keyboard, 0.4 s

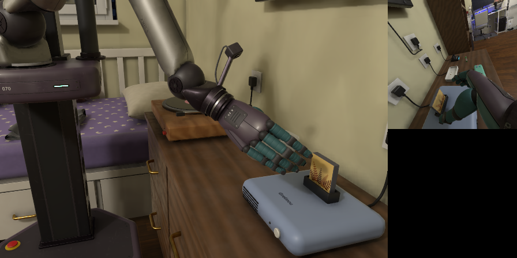R 181 218 526, 80 58 16, 19 1 -98, 90, tips 15 -6 124, 21 99 126, 4 99 125, -12 100 122, -28 99 105. Camera 387, 0 33 94, 100 0 0

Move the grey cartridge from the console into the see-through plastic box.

> d23 f14 w4 q2
